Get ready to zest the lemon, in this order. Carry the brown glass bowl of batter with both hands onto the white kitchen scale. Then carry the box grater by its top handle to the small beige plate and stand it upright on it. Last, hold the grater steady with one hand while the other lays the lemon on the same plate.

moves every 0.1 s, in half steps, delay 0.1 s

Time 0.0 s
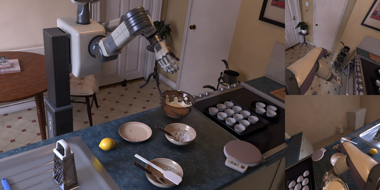C529 R552650607577563491486503401096t515488623i521606624m504606625r487607622l472604602e499590566 L525664741576562479471503404096t515512623i521394624m504394625r487393622l472396602e432669783

hold
B501500498
B503500493
B505500485
B508500477
B511500470
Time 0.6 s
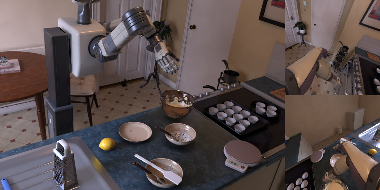C529 R551650604577563489483503401096t515488623i521606624m504606625r487607622l472604602e498590565 L529664738575562476468503405096t515512623i521394624m504394625r487393622l472396602e435669784

B514500464
B517501457
B520502451
B522503445
B525504439
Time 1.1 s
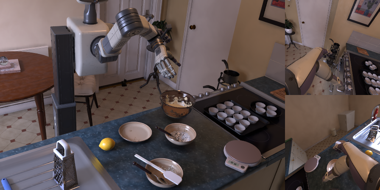C529 R549650588574563477468503405096t515488623i521606624m504606625r487607622l472604602e491590558 L548664724570562465454503411096t515512623i521394624m504394625r487393622l472396602e461669784

B527505434
B529508430
B531510427
B533512423
B533515420
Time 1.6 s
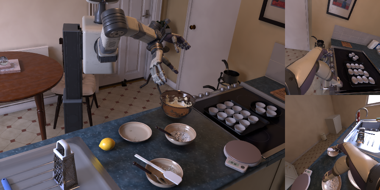C529 R540650567565563459444503417096t515488623i521606624m504606625r487607622l472604602e476590553 L575664699559562448432503427096t515512623i521394624m504394625r487393622l472396602e504669779

B533517419
B533519418
B531521417
B530523417
B528525418
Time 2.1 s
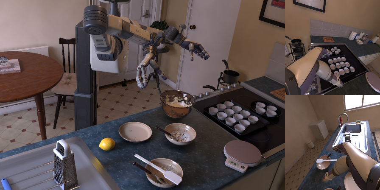C529 R521650552549563440421503438096t515488623i521606624m504606625r487607622l472604602e456590558 L594664666539562432413502451096t515512623i521394624m504394625r487393622l472396602e552669764

B526527419
B523526421
B520526423
B517526427
B515525432
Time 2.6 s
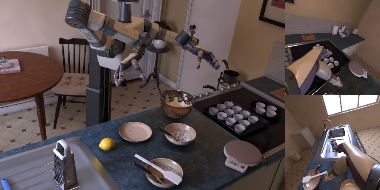C529 R495650549529563428407503464096t515488623i521606624m504606625r487607622l472604602e435590573 L600664637518562424402502479096t515512623i521394624m504394625r487393622l472396602e589669742

B513523436
B510521442
B507519447
B506516454
B505514460
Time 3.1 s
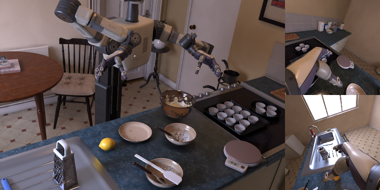C529 R474650554512563424401503486096t515488623i521606624m504606625r487607622l472604602e420590592 L595664616500562422400502502096t515512623i521394624m504394625r487393622l472396602e609669720

B503512466
B502509473
B501506480
B501504488
hold
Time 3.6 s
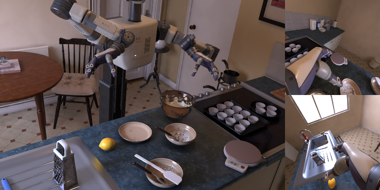C529 R462650559504563423400503497096t515488623i521606624m504606625r487607622l472604602e413590604 L590664608492562422401502513096t515512623i521394624m504394625r487393622l472396602e616669708

hold
hold
hold
hold
hold
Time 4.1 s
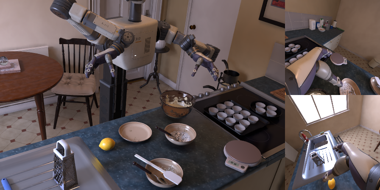C529 R462650559504563423400503497096t515488623i521606624m504606625r487607622l472604602e413590604 L590664607491562422401503513096t515512623i521394624m504394625r487393622l472396602e617669707

R499500498499500498500
R499502498497502497500
R499502498496504493500
R497502497493508489500
R496502495492510486500
R496504495489510482500
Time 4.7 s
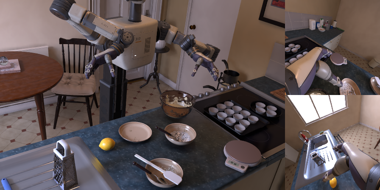C529 R462651559505561421400508500096t515488623i521606624m504606625r487607622l472604602e412591604 L590664607491562422401503513096t515512623i521394624m504394625r487393622l472396602e617669707

R496504493488512478500
R494504493485514477500
R494504491484516473500
R494508491484518471500
R494508491483520467500
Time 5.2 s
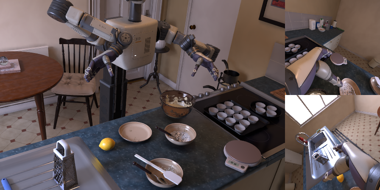C529 R461651556506550413405528510096t515488623i521606624m504606625r487607622l472604602e409594603 L590664607491562422401503513096t515512623i521394624m504394625r487393622l472396602e617669707

R494510491480522466500
R494512491480524464500
R492514492479526460500
R492514492478530456500
R492518494477532454500
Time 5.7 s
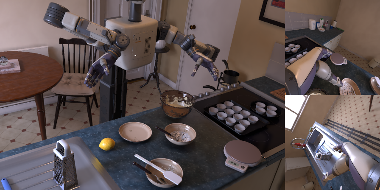C529 R459653554500532405422559520096t515488623i521606624m504606625r487607622l472604602e405601600 L590664607491562422401502513096t515512623i521394624m504394625r487393622l472396602e617669707

R494520493479532452500e485532492
R495522495479534452500e485532492
R495524497478536450500e487536489
R498528499478538448500e486540487
R500532500479540446500e488542487
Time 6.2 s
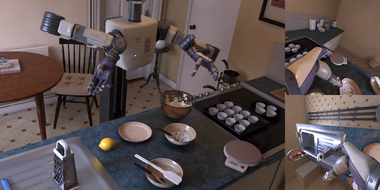C529 R456658552480516403463590523096t515488623i521606624m504606625r487607622l472604602e401611597 L590664607491562422401502513096t515512623i521394624m504394625r487393622l472396602e617669707

R502536501480542443500e490546486
R506536500480544441500e490546486
R511538503482544441500e492548486
R516542506484546440500e494548485
R521542507485546438500
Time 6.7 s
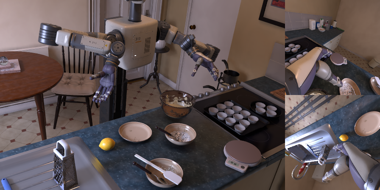C529 R456667553452517414519598508096t515488623i521606624m504606625r487607622l472604602e398623593 L590664607491562422401503513096t515512623i521394624m504394625r487393622l472396602e617669707

R527544507487548437500
R531542508489548439500
R536544509491548438500
R540542510493548438500
R547540512495550435500
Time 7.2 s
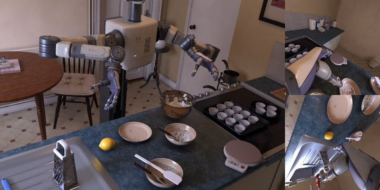C529 R463680556435541436566572479096t515488623i521606624m504606625r487607622l472604602e399636589 L590664607491562422401503513096t515512623i521394624m504394625r487393622l472396602e617669707

R551536513497550437500
R556536514499550436500
R559532513502548437500e517550485
R562528514504548439500e517544485
R564522516506546440500e521542486
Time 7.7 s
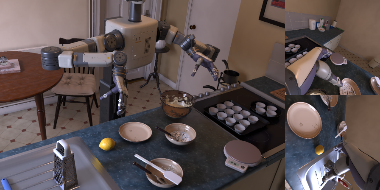C529 R477691560446576464578528443096t515488623i521606624m504606625r487607622l472604602e402649585 L590664607492562422401503513096t515512623i521394624m504394625r487393622l472396602e617669707

R566520515506544440500e522542488
R568516515509544442500e525542487
R568510515511544443500e527540486
R568506515514542444500e527534486
R567504517516540444500e526536491
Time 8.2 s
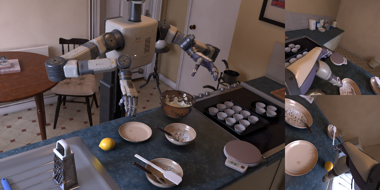C529 R496696565483597485554497416096t515488623i521606624m504606625r487607622l472604602e408660582 L590664607492562422401503513096t515512623i521394624m504394625r487393622l472396602e617669707

R564500516516538446500e529536492
R561496517517536450500e526532491
R558494515518534452500e526526491
R556492516518532454500e529526492
R554490514519530455500e531526494
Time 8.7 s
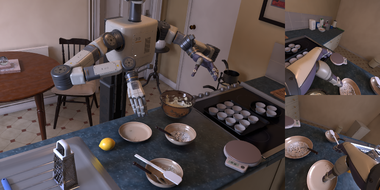C529 R514696569528596498519493402096t515488623i521606624m504606625r487607622l472604602e416669579 L590664607492562422401503513096t515512623i521394624m504394625r487393622l472396602e617669707

R550488515519528457500e529524494
R545486515521526461500e529522494
R541486514519524464500e526518495
R539488514518522466500e526516495
R535488513518518468500e524514498
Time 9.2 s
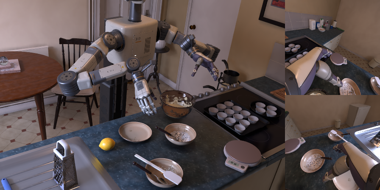C529 R529692573561579502494508401096t515488623i521606624m504606625r487607622l472604602e423675577 L590664607492562422401503513096t515512623i521394624m504394625r487393622l472396602e617669707

R530488512517516472500e522514496
R528488511516516475500e522512496
R525488510515514477500e520510497
R522490511513512480500e516510498
R519492509512510482500e514508498
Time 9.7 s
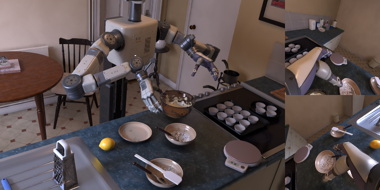C529 R538688576579561502483526405096t515488623i521606624m504606625r487607622l472604602e429679576 L590664607492562422401503513096t515512623i521394624m504394625r487393622l472396602e617669707

R517492508510508485500e512506499
R512494505507506488500e510504499
R507496504506506492500e506504498
R505496503505504495500
hold
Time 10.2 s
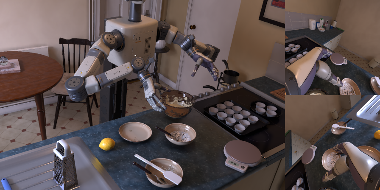C529 R542686578586551501480536409096t515488623i521606624m504606625r487607622l472604602e432680576 L590664607491562422401502513096t515512623i521394624m504394625r487393622l472396602e617669707

hold
hold
Le495518495
Le482544488
Le472560481
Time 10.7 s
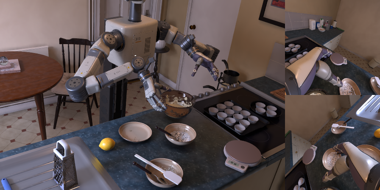C529 R542686578587550501479537409096t515488623i521606624m504606625r487607622l472604602e433681576 L590664607491562422401503513096t515512623i521394624m504394625r487393622l472396602e616670706

Le467564478
Le463564477
R502500501t500503501i500497501m500496500r500497500l500498501 Lt500497501i500503501m500504500r500504500l500502501e461560478
R506504509t500512501i500488501m500488500r500488500l500491505 L497512511497492503500t500489501i500512501m500512500r500512500l500509505e466550491
R511508518m500488500r500488500l500492504 L495528528496482507500t500488501m500512500r500512500l500508504e477542506
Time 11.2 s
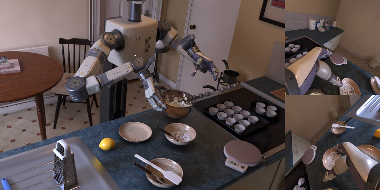C529 R542686579587550501479537409096t515490624i521603625m504604625r488604622l472603603e433681576 L590664608492562422401502512096t515510624i521397625m504396625r488396622l472397603e608686701

R518514528t500512500i500489500m500488500r500489500l501493503 L492544548491472513500t500488500i500511500m500512500r500512500l501507503e478544518
R525518539t500511500i500489500m500488500r500488500l501489503 L490556563490464517500t500489500i500511500m500512500r500512500l501511503e472552526
R526520541t500513500i500488500m500488500r500488500l500487502 L490556561490464517500t500488500i500512500m500512500r500512500l500513502e472550526
R523518537t500511500i500490500m500489500r500489500l499496500 L489548551492470515500t500489500i500510500m500510500r500510500l499504500e475540521
R520518536t500509500i500498500m500498500r500495500l499498499 L489544542493474512500t500491500i500502500m500501500r500504500l499502499e452558515
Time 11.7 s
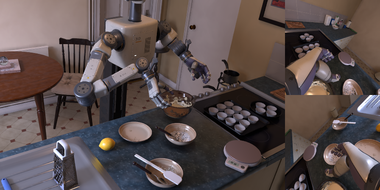C529 R548690587587550501479537409057t515511624i521583626m504583625r488583622l473582611e442687577 L588676621506555417402489486058t515490625i521418626m504417625r488417622l473418611e601699706

R521518538501500498500t500501500i500497500m500497500r500497500 L489542542491472513500t500499500i500503500m500503500r500503500e386604506
R522522544t500508499i500494499m500496499l500497500 L489550553492466517500t500492499i500506499m500504499l500503500e344620514
R523522548t501521496i500486498m500492499 L490558563493462519500t501479496i500514498m500509499e355596529
R523520548t500499500i500501500m500499500 L489560565490460517500t500494500i500503500m500502500e385564544
R524520543i500505501m500502501 L490562563488460518500t500508501i500495501m500498501e404548551
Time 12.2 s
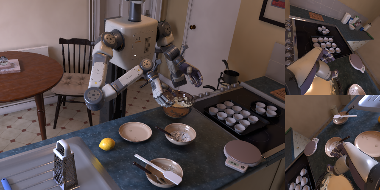C529 R553695598587548501480538410030t516528623i521571624m504575625r488579622l472581609e453695580 L586689635523551417412474460030t516472623i521429624m504425625r488421622l472419609e573721711

R521516532 L491550552490468515500e418532543
R514512521e524524518 L494536537494476510500m500498500e442520532
R505506511 L496518518497488505500
R501502504
hold
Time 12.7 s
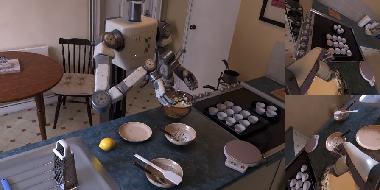C529 R557698605587549501480538410047t515516624i521578626m504578626r488579622l472581609e461701585 L585699645535549420426463444048t515484624i521422626m504422625r488421622l472419609e556729721

hold
R492518502t500501500i500499500m500499500r500496500l500496500e483518515 L491516506t500496500i500504500m500504500r500504500l500504500
R483536507t501510499i500495499m500497499e465534532 L483534513t500490499i500506499m500502500
R476550511t500504500i500496500m500497500e451546547 L476548519t500497500i500503500m500503500
R476552513t500511498i500494499m500496499r500495500l500495500e448546552 L473554522t500491498i500505499m500503499r500506500l500506500
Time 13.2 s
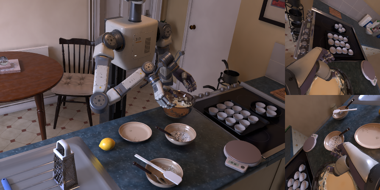C529 R555704606587549501480538410040t516521624i521575625m504576625r488576622l472577609e457705588 L583703647535549420426463444038t515478624i521426625m504424625r488424622l472423609e554730725

R481550514t499502500i500496500m500496500r500495500l500496500e456536543 L475550515t500498500i500504500m500504500r500505500l500504500
R487540514i500496500m500495500r500495500l500496500e469526538 L479540508m500504500r500504500l500504500
R494534514t500501500i500499500m500499500r500498500e475526538 L484536502m500504501
R495528514t502518496i500491498m500496499e482520532 L484530500t501488498i500506499m500503500
R496518509t501504500i500497500m500499500 L490518501t500501500i500499500m499500500
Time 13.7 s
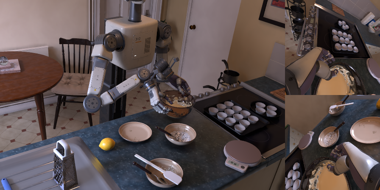C529 R551715609587549501480538410030t515526623i521570625m504571625r488570622l472572609e447714599 L577715649535549420426463444030t515476624i521431625m504430625r488430622l472428609e549730739

Rt501513497i500492499m500494499 Lt501490498i500506499m500503499
Rt499490502i500504501m500500501 Lt499506501i500498501m500501500
Rt499490502
Rt499497502i500499501m500497501r500495500l500495500 Lt499501502i500503501m500504501r500505500l500505500
Rt500502501i500497501m500495500 Lt500497501i500505500
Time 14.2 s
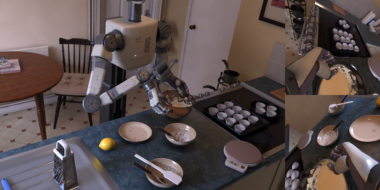C529 R551716610587549501480538410026t515527624i521568625m504568625r488570622l472572609e446715601 L576716649535549420426463444027t515474624i521432626m504432625r488430622l472429609e548730740

Rt500504500i500496500m500495500r500495500l500495500 Lt500495500i500506500m500505500r500505500l500505500
Rt500504500i500494500m500495500r500495500l500494500 Lt500494500i500506500m500506500r500505500l500506500
Ri500494500m500495500r500495500l500494500 Lt500495500i500506500m500506500r500505500l500506500
Rt500504500i500494500m500495500r500494500l501494500 Lt500495500i500506500m500506500r500505500l501506500
Rt500504500i500494500m500495500r500494500l501494500 Lt500495500i500506500m500506500r500505500l501506500
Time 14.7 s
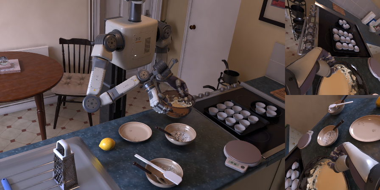C529 R551716610587549501480538410011t515533624i521559626m504560625r488561622l472562609e446715601 L576716649535549420426463444010t515466625i521442626m504441626r488439622l472438610e548730740

Rt500504500i500494500m500495500r500494500l500494500 Lt500495500i500507500m500506500r500505500l500506500
Rt500504500i500499499m500499499r500494500l500494500 Lt500495499i500501499m500506499r500505500l500506500
Rt500504500i500500499m500500499r500495500 Lt501491497i499507497m500503498r500509500l500506500
R501500502t500505498i500493498m500497499r500498499l500495500 Lt502476490i499515493m501506496
Rt502520491i499485495m500493497r501495498 Lt504465481i498522490m501510494
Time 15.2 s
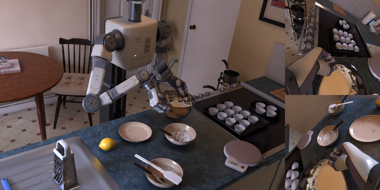C529 R551716610587549501480538410004t515537625i521556626m504557625r487554623l472554610e445715601 L576716649536549420426463444003t515463625i521445626m504445626r487448622l472448610e548730740

Rt504533483i498478491m501489495r501493497 Lt505463479i498523489m501511494r501507496
Rt505536480i498477489m501489495 Li497523489r502508496l500501500
R501496502r501494497 L498496501
R502482499r501494497 L501482498r501507497
R507466494 L505466495
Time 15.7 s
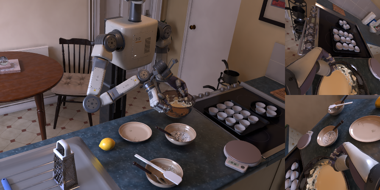C529 R551716610587549500479537410000t515539623i520553626m505554625r488553622l472550610e446716601 L576716649536550421426464443000t516461624i521446626m504445625r488449622l472450610e548730740

R515452486 L512452484
R519446478e539486477 L520446476e518500437
R526442472e544482471 L525442470e526496427
R529446469 L527446470e524492429
R524458475 L522458475r502508496e518492443
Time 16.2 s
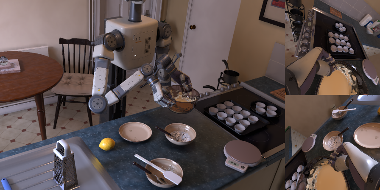C529 R556703604587549500479537410000t515539623i520553626m505554625r487553622l472550610e455713597 L581703644536550421426464443000t515461624i521446626m504446625r487449622l472450610e551730725

R516468483 L516470483e512492461
R506480492 L506480492e507496479
R501492498 Le503498495
hold
hold
R499498502
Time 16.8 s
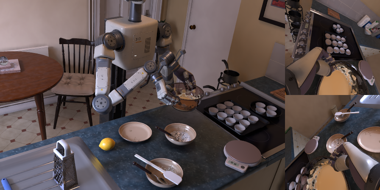C529 R559698601587549500479537410000t515539623i520553626m505554625r487553622l472550610e461711594 L584698640536550421426464443000t515461624i521446626m505446625r487449622l472450610e555729716

L498498501497502503500
R505494495 L507494494
R518490481 L518488481496504501500
R534484464 L533484462496504501500
R546480448504500499500 L549480445497506503500e527482453
R555480437 L561480434e536476449
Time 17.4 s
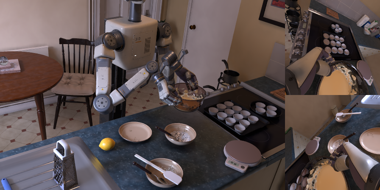C529 R563697597587549500479537410000t515539623i520553626m505554625r487553622l472550610e463710593 L588697636536549421426463444000t515461624i521446626m505446625r487449622l472450610e556728712

R563486433501500498500 L566484430e534476451
R566490430501500498500 L567490426496506501500e531474452
R565494428501502498500 L569494425e530474457
R565496428 L569498425496506501500e530470457
R565498428502502499500 L568498423t505464480r502509495e530468457
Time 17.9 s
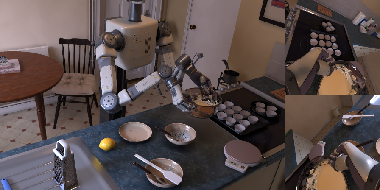C529 R579694578587549498477537410000t515539623i520553626m505555625r487553622l472550610e474704589 L606694617533549420425463446000t515461624i521446626m505445625r487449622l472450610e565721698

R565500428 L568498423496506501500e546460463
R565498428501500498500 L568498423e572448474
R568498430501500498500 L569498425498506501500e577440477
R568498430501502498500 L571498425e572434474
R568500430 L571498425496506501500e551438465
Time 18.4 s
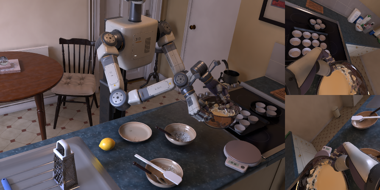C529 R597694558587549496475537411000t515539623i520553626m505555625r487553622l472550610e487697587 L624694596531550419423463448000t515461624i521446626m505445625r487449622l472450610e579709689

R565500428501502498500i499479490m500489494 L571498425e530440457
R563506429 L567506426496506501500e515444450
R564516431502502499500 L565516426e509442448
R558530439 L559530434496506501500e505446451
R549540451501500498500 L550540447e503450460
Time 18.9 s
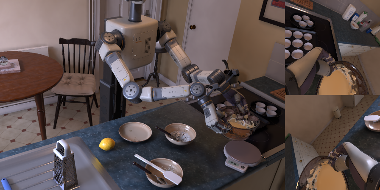C529 R614697539587549493472538412000t515539623i521553626m504555625r487553622l472550610e503685589 L643697576529549418422463450000t515461624i521446626m505445625r487449622l472450610e587693677

R534544466501500498500 L535544461498504501500e506456469
R521536480 L522536475498504501500e509464479
R509528489501500498500 L511528487e508478490
R503522497 L503524495e507490496
R501518502 L498518501e506498500
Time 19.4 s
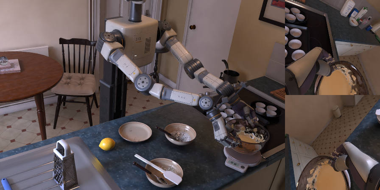C529 R623707529587549492471538412000t515539623i521553626m504555625r487553622l472550610e515676594 L653707566528549417421463451000t515461624i521446626m505445625r487449622l472450610e587682670

Le502502501
R499500504
hold
hold
hold
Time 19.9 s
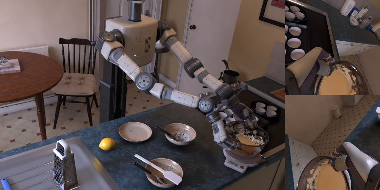C529 R623710529587549492471538412000t515539623i521553626m504555625r487553622l472550610e516676595 L652710566528549417421463451000t516461624i521446626m505445625r487449622l472450610e587681670

R501500502500500500500t503519492i499489495m500494497r500497499 L500500500500502500500t502481492i499512495m500506497r501504498
Rt499500500i500499500m500499500r500500501 Lt499500500i500501500m500501500r500501500
Rt500498500i500502500m500502500r500502500l500502500 Lt500502500i500498500m500498500r500498500l500498500
Rt500496500i500504500m500505500r500505500l500505500 Lt500504500i500496500m500495500r500495500l500495500
R501502502t500490500i500511499m500510500r499515501l500515500 Lt500509500i500489499m500490500r500489500l500485500
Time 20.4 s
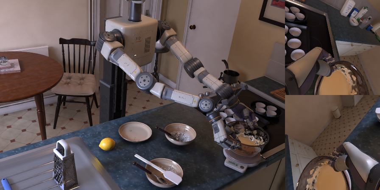C529 R623710529587549491470537412003t515537624i521555626m504556625r487554623l472551610e517675595 L653710566528549418421464451004t515464624i521444626m504445626r487448622l472449610e587681669

Rt500489500i500515499m500513500r501511499l500519500 L500502500t500511500i500485499m500488500r500484500l500482500
Ri500511499m500508500r501508499l500513500 Lt500508500i500489499m500492500r500488500
Rt500497500i500504500l501506499 Li500497500r500494500
Ri500499500 Lt500501500
Rl500501500 Li500502500
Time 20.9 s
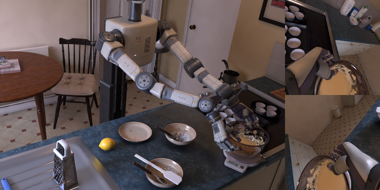C529 R623710530587549492471538412028t515526624i521569625m504568625r488568622l472570609e516675595 L652710566527549417420463452028t515474624i521430625m504432625r487431622l472430610e587681670

R499486498t500492500i500506500m500507500r500508500l500508500 L500484500t500507500i500494500m500492500r500493500l500492500
R499462496 L502458501
R486436494 L494432514502502499500
R460420490499500504500 L475416536506508498500e533520545
R428428487496500509500 L450424561509516495500e539542568
